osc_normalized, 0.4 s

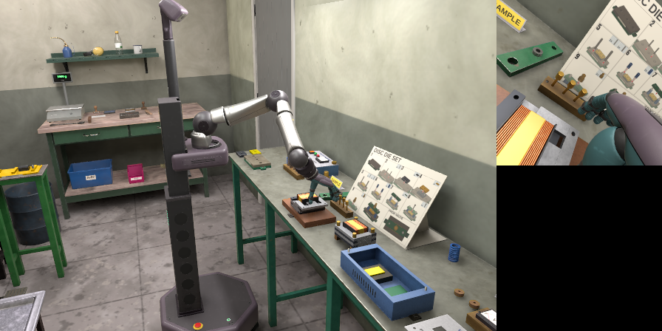R 484 -372 938, 2 3 -100, 100 4 2, 88, tips 15 -5 125, 21 99 125, 4 99 125, -12 99 122, -28 98 106. Base. Camera -168 -1754 1625, 22 92 -33, 97 -25 -4

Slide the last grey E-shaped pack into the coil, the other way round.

[0.051, -0.075, -0.091, 0.000, 0.000, 0.000, -0.84, 0.000, 0.000, 0.000, 0.000, 0.000, 0.000, 0.000, 0.000, 0.000, 0.000, 0.000, 0.000, 0.000, 0.000, 0.000, 0.000, 0.000, 0.000]
